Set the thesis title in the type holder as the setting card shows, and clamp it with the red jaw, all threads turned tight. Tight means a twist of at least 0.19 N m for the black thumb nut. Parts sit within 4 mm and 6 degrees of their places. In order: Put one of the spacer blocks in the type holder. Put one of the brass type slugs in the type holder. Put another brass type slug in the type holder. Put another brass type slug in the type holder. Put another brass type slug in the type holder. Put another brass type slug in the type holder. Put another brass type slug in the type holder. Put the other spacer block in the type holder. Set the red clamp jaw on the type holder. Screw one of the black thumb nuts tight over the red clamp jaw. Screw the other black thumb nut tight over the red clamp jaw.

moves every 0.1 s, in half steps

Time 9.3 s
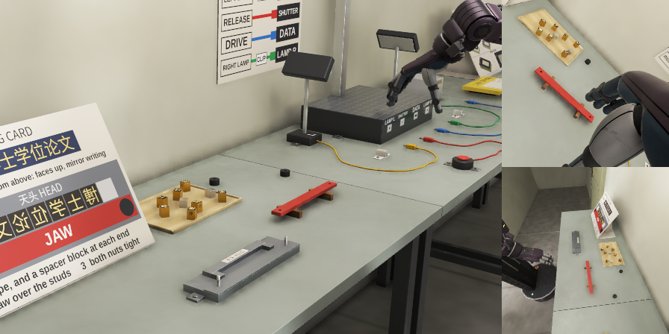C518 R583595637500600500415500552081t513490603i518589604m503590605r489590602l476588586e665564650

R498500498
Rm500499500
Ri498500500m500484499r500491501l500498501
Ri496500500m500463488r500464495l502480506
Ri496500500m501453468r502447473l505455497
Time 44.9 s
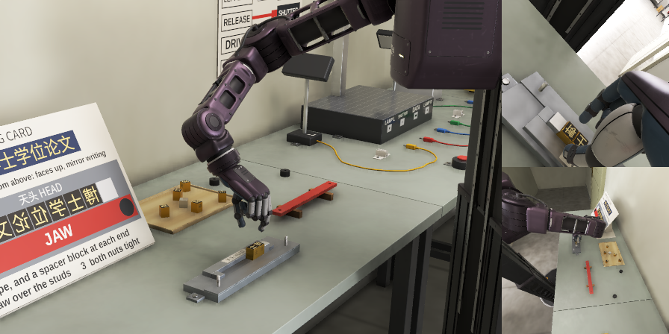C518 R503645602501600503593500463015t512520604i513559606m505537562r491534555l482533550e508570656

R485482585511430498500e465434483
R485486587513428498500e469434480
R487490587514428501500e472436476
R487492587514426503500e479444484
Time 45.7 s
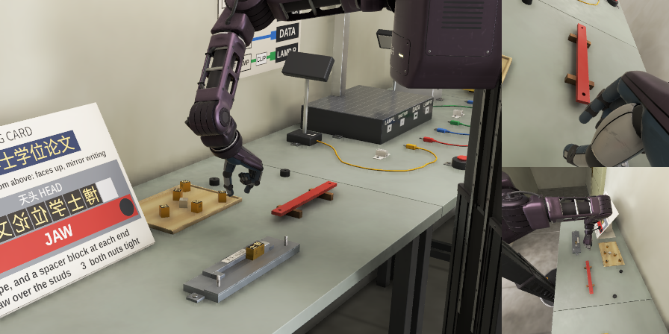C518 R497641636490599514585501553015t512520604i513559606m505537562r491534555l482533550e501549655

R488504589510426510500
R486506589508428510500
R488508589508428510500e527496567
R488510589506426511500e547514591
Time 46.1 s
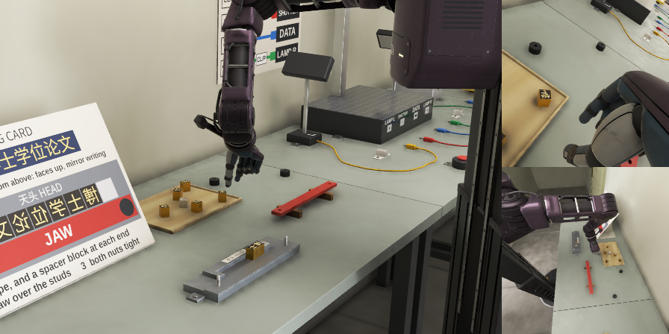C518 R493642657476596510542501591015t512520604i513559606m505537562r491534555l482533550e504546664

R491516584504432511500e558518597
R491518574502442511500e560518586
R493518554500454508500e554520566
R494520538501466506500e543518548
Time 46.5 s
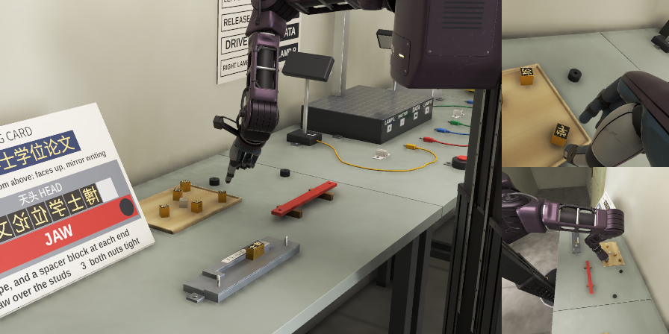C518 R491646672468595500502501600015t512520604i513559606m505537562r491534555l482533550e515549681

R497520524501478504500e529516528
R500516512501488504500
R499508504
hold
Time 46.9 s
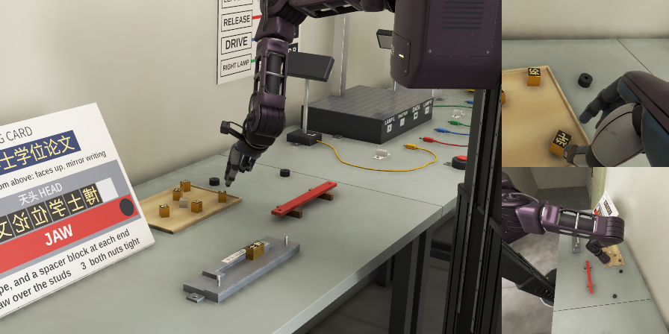C518 R490649675465594497491500600015t512520604i513559606m505537562r491534555l482533550e519552684

R500500498
hold
hold
R495510497500498500500
R489520496
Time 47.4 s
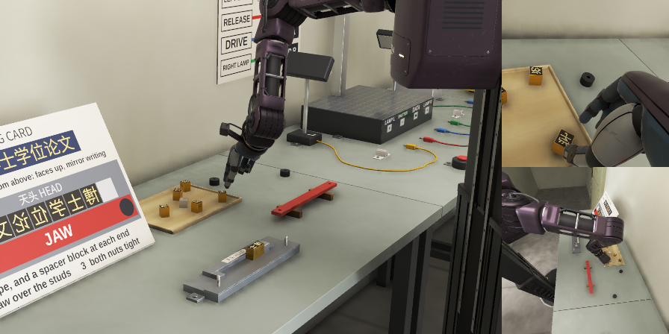C518 R489651675465594497490500600015t512520604i513559606m505537562r491534555l482533550e519553684

R487526495500498498500
R491526496500498498500
R496520497
R500516498t500504500i500494500
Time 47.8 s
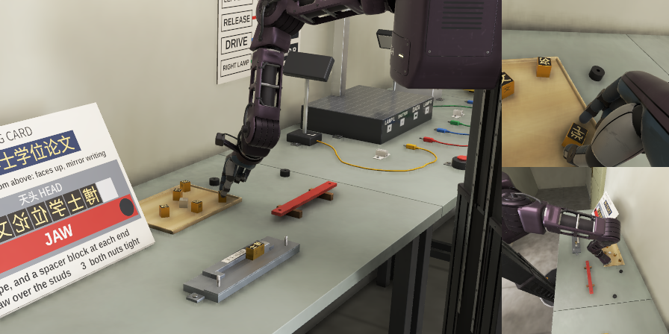C518 R488656675466594496489500599015t512520604i513559606m505537562r491534555l482533550e517556681

R500510498
R502506498t500504500i500494500
Rt500504500i500494500
Ri501494500
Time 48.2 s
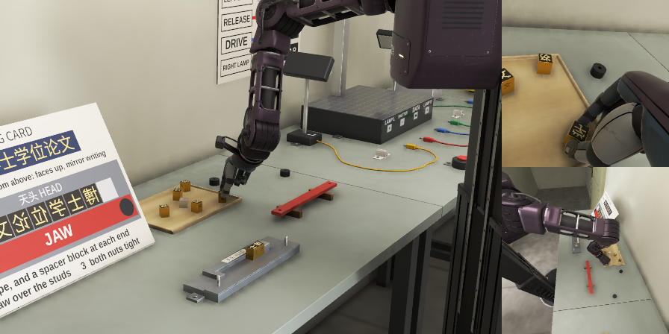C518 R488657675466594496489500599008t513524604i513553606m505537563r491534555l482533550e517558680

Rt501500500i500497499
Rt500505499i501493498m500500499l500500499
Rt501510497i502490496m500500497r500500497l500500498
Rt501513496i502488496l501500498
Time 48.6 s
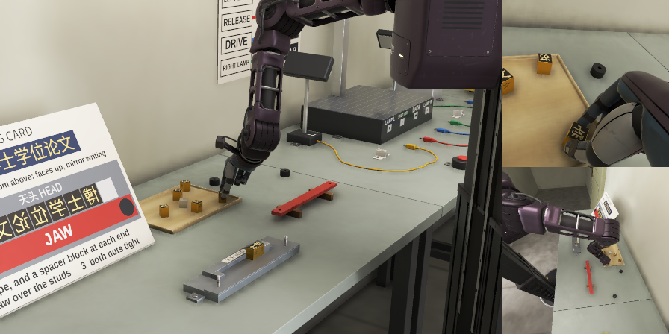C518 R488657675466594496489500599007t513524604i513550605m505537561r491534554l482533549e517558680

Ri502489496m500500497l501501498
R500494498t501513496i502488496m500500497r500500498l501501498
R500486498r500500498
R500472498m500500497r500500498l500500498
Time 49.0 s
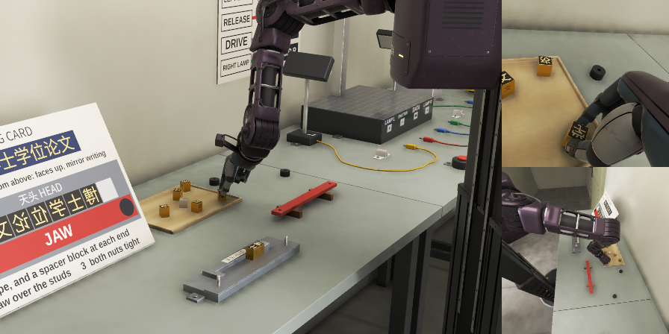C518 R488655675466594496489500599006t513525604i514551606m505537557r492534551l482534546e517557680

R502458498
R503450484500512500500m500500498r500500498l500500498
R506454458500530500500m500500498r500501498
R510460429500550500500
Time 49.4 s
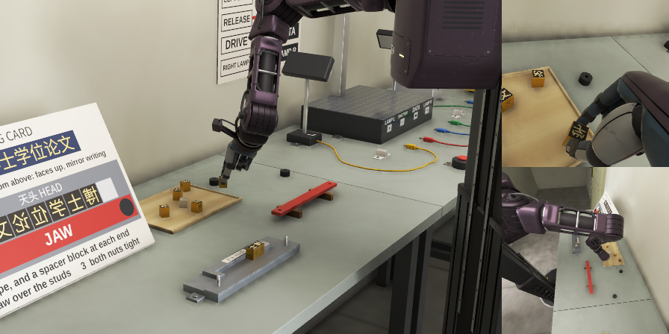C518 R488646670466594501503501600006t512525604i514551606m506537555r492534549l482534544e516552681

R514470409500564500500t502512497m500500498r500501498l500501498e441496419
R516478399500572500500e427488387
R514482399502574500500e434484381
R516486399500574498500e455494397
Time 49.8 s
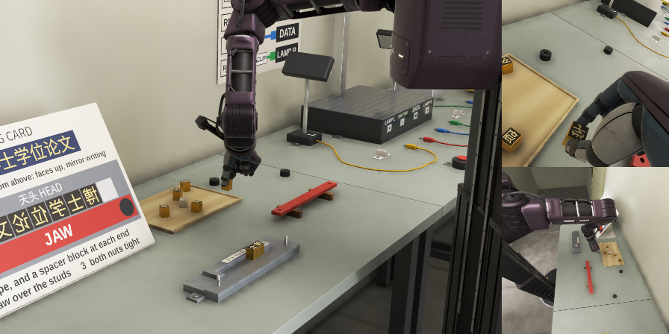C518 R491642651470594517551500586006t513525604i514551606m506537553r492535547l482535543e504550663

R518488400500574498500m500501499r500501499e468500406
R518492400500574500500e479506420
R516494399500574500500e485512423
R514496399500576500500e493514435
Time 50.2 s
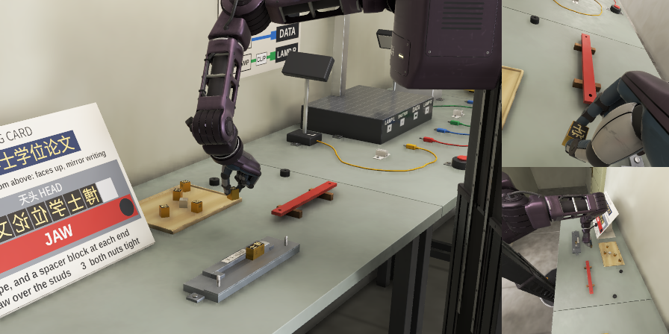C518 R494640634481594529583500555007t513525604i514551606m506538552r492536547l482535543e499550645

R514498399498576500500e495520442
R514502399498576500500e501524453
R516504399500574500500e506530462
R516506401500574500500e507532467
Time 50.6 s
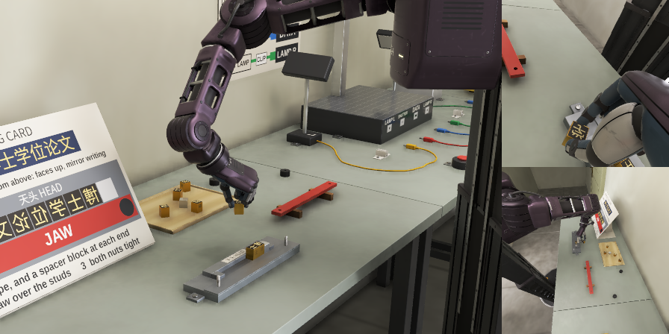C518 R498640611501594535600499499007t513525604i514551606m506538552r492536547l482535543e499555635

R515510403500574500500
R514514411500570502500
R514518421500560502500
R510518439498548500500
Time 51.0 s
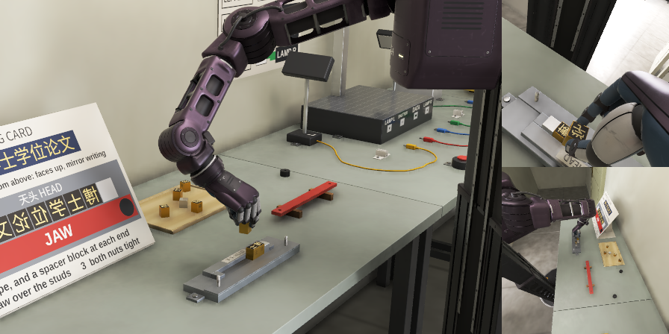C518 R500643594516594531590500456007t513525604i514551606m506538552r492536547l482535543e500561631

R507520456498534500500t503512496
R506520473500522502500
R505516485500510502500
R504510493
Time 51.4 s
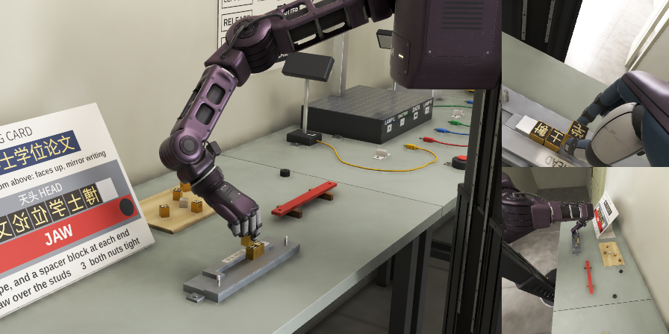C518 R501647589520594528583500444007t514525604i514551606m506538552r492536547l482535543e502565629

R503504496500502500500
Re498494498
hold
hold
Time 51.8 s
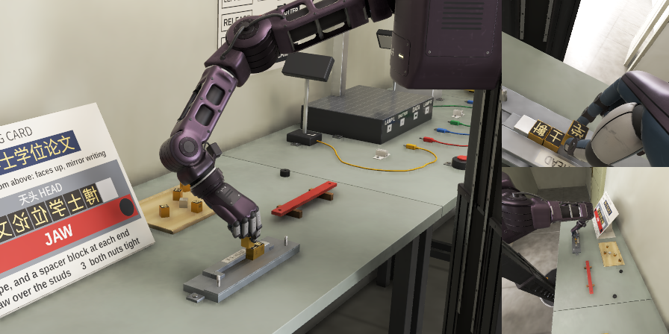C518 R501647589520594528582500443007t514525604i514551606m506538552r492536547l482535543e502565628

R500508498
R498516498500502502500
R500520498
R500518498
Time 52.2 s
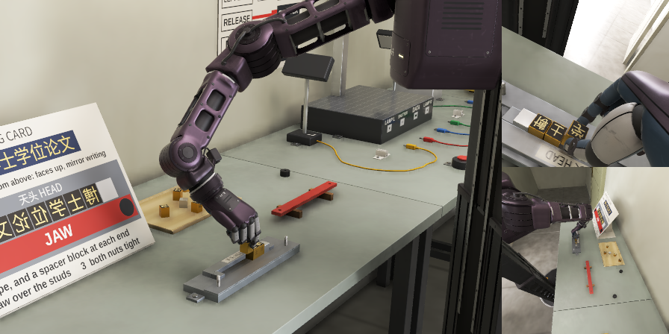C518 R501650589520594528582500442007t514525604i514551606m506538552r492536547l482535543e503568627

R502518498
R502516498
R502510502
R501504504
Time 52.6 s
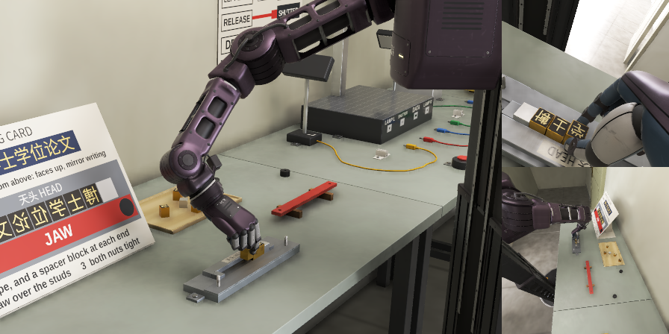C518 R501653589520594528582500442006t514526604i514551606m506538552r492536547l482535543e504570626

R499504504
R500506502
R500508500
R500506500t501508498i501490497
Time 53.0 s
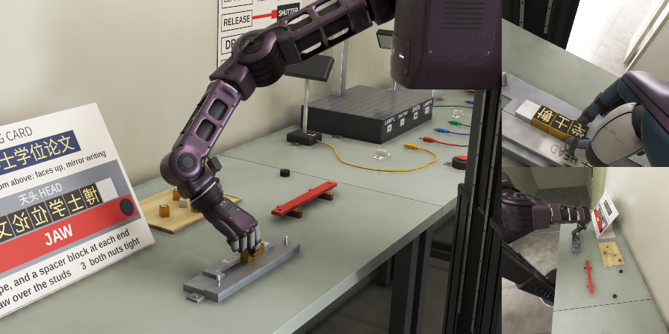C518 R501655590520594528582500442006t514526604i514551606m506538552r492536547l482535543e505571625

R500504500t500503499i500496499
Rt500499500i500501500
Rt500497500i500503500
Rt500495500i500504500
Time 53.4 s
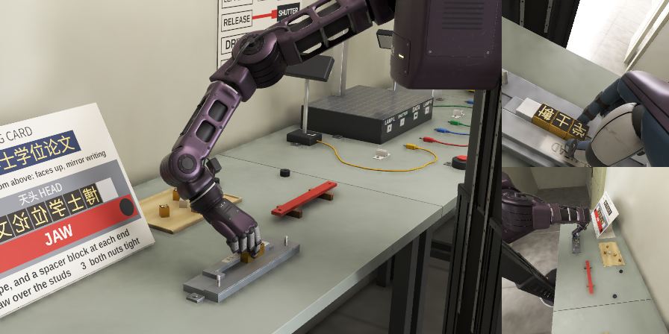C518 R501655590519594528582500442010t514524604i514555606m506538552r492536547l482535543e505572625

Rt500494500i500507499m500499504r500499501l500499503
Rt499497500i499505499m500499505r500499505
Ri499502499m500500505r500499504l501498505
Rm500500505r500499506l500499502
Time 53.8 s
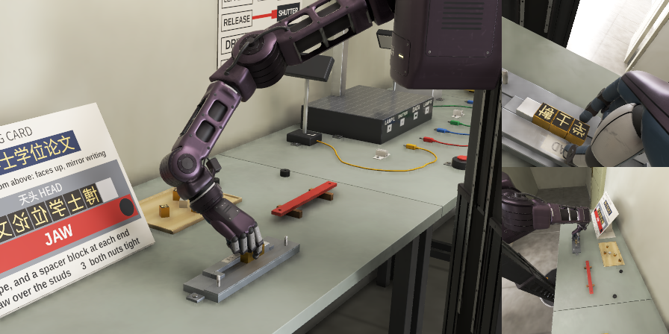C518 R501655590519594528582500442016t513520604i513560605m506537558r492534551l482533547e505572625

Ri500499500m500500504l500500501
Rm500499504r500500504l500500501
Rm500500502r500500502
hold
Rl500500501
Rl500500501
R502500498l501500502
hold
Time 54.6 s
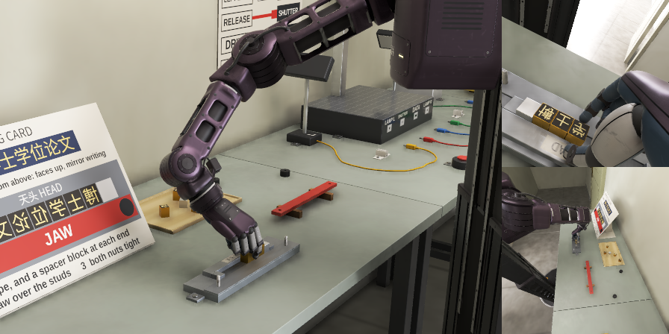C518 R501655590519594528582500442015t513520604i513559605m506537562r492534555l482533550e505572625

hold
R502492498
R502482500500502500500
R499468504500506500500
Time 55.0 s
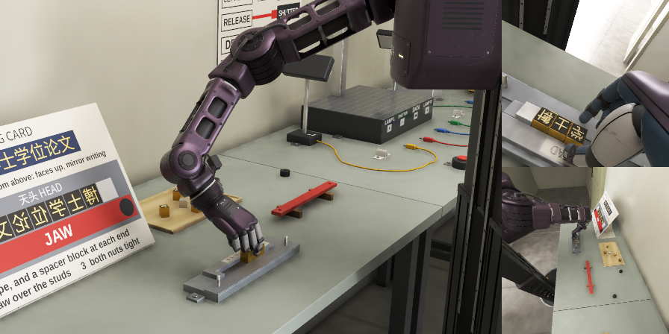C518 R501653590520594528581500442015t513520604i513559605m506537562r492534555l483533550e504571626

R495460513500512502500
R486462528497526504500
R477468544495540503500
R469476561493554505500
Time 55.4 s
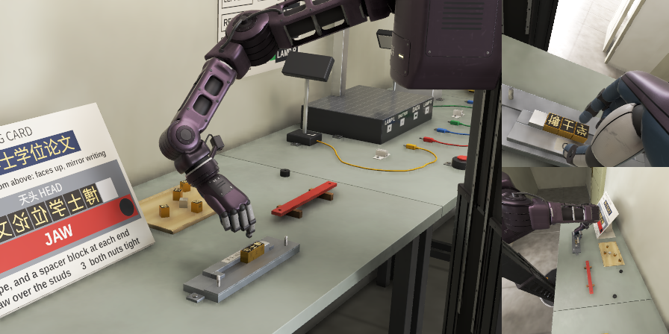C518 R497646596523595521567500426015t513520604i513559605m506537562r492534555l483533550e502564640

R465480573492564509500
R462484576494568509500
R463488572496568509500
R461492572496570509500e540480596
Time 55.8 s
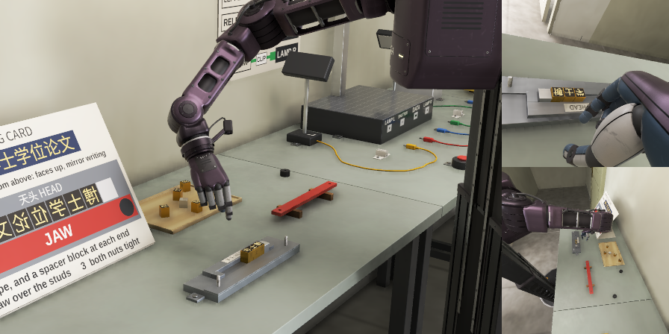C518 R489643612523597506525500403015t513520604i513559605m506537562r492534555l483533550e507560663

R460492569498568512500
R458494569500568512500
R458496567500568512500
R456500567502568511500
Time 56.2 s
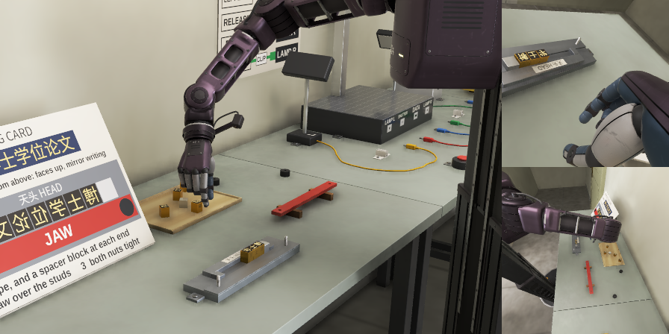C518 R480642626515599496476500403015t513520604i513559605m506537562r492534555l483533550e516556679

R454502564504568511500
R451502562506568511500
R449504559506568509500
R448508555506568509500
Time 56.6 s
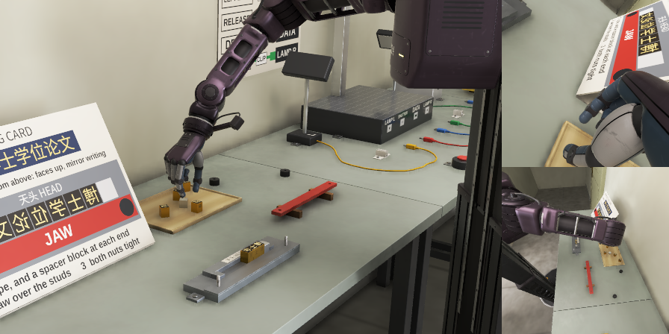C518 R470643639506600494433500425015t513520604i513559605m506537562r492534555l483533550e520553685

R447512552509566508500
R450512545509558508500
R454514538509548506500e460478455
R466518528507536504500e474502466
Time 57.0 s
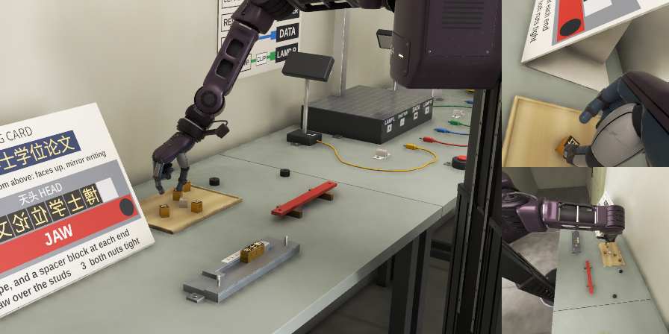C518 R460646648501600498410499457015t513520604i513559605m506537562r492534555l483533550e513547678

R476518518506524501500e484514476
R488516508504514501500
R494510501
R498506498
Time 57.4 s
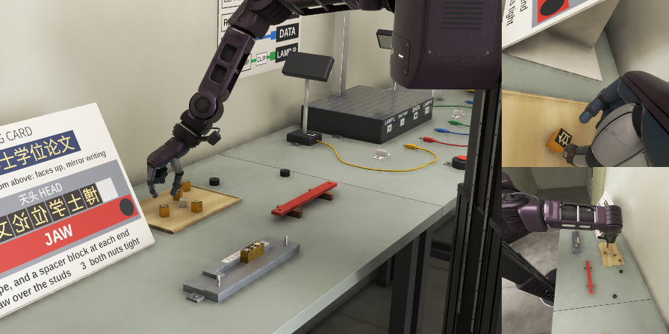C518 R457649650500600499406500465015t513520604i513559605m506537562r492534555l483533550e511549675

hold
hold
hold
R504508499
R504518499
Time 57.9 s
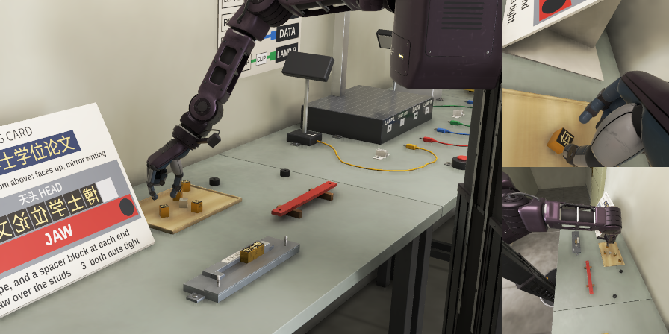C518 R457651650500600500406500465015t513520604i513559605m506537562r492534555l483533550e511550675

R502526498502500500500
R501526496
R501522496
R502516498t500504500i500496500
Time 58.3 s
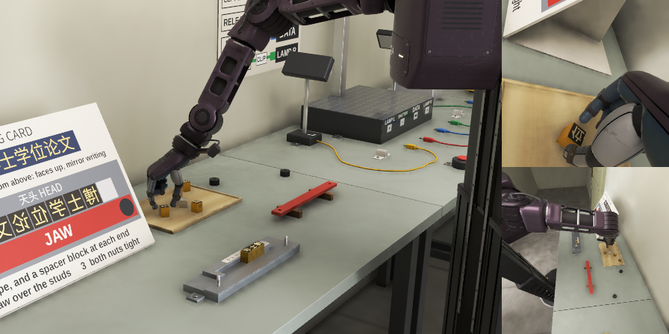C518 R457656650500600500406500465015t513520604i513559605m506537562r492534555l483533550e511555673

R502510500
R502504498i500496500
Rt500503500i500496500
Ri500496500
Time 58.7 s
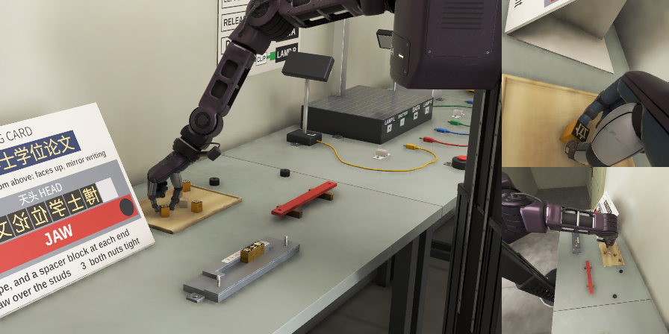C518 R457657650500600500406500465008t513524604i513554605m506537562r492534555l483533550e512557673

Rt500503500i500496500
Rt500499500i500499500
Rt500504499i500495498l500500499
Rt501508498i502491497m500500497r500500498l500500498
Rt501511497i502489497
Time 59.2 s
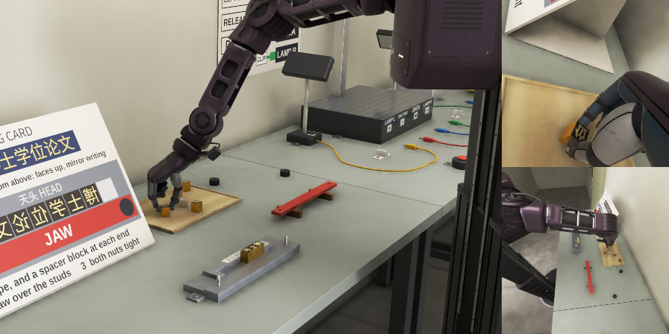C518 R457657650500600500407500465007t513525604i513551605m506537560r492534554l482533549e512557673

R502494498t501511497r500500497l500500498
R502486498t501512497i501490497m500500497l500500498
R502472498r500500498
R502458498500498500500m500500497r500500498l501500498
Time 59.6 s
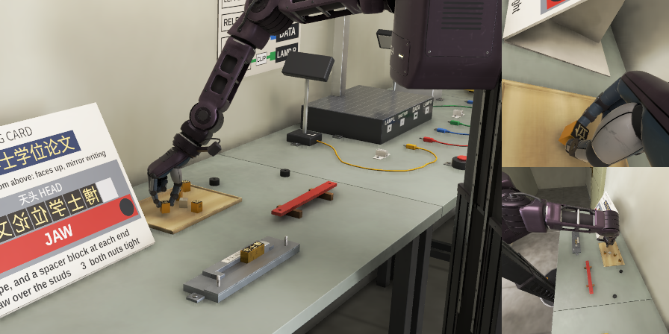C518 R457654650500600500406500465006t513526604i513551605m506537557r492534552l482533547e511554674

R509454494500486500500r500500498
R524458484500466500500m500500498r500500498l500501498
R536468473500446500500
R543476468500432500500m500500498r499501498l500500498
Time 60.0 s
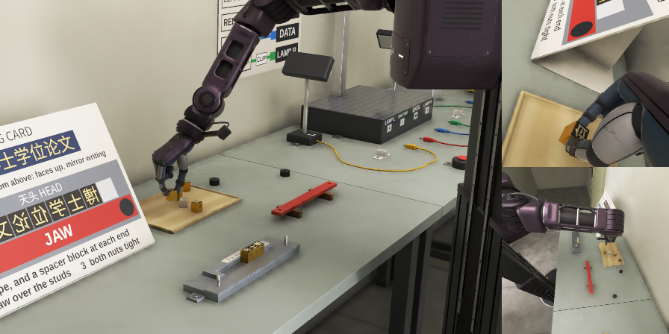C518 R462646646500600500420500440006t513526604i513551605m506537555r492534550l482534544e514549680

R546480464500424498500
R544482462500422500500m500501498l500501499
R546484456500422500500
R546488452498422500500r500501499e503522495
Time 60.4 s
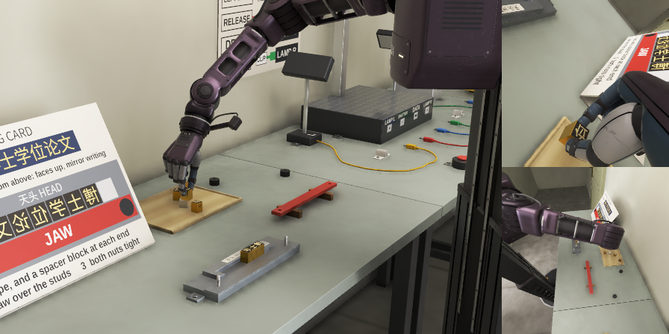C518 R471643638499600501463501407006t513526604i513551605m506538553r491534548l482535543e521556685

R546490446498420498500e486514479
R544492442500420498500e474510468
R546492434500422500500e471508463
R549494428500422500500e464508454
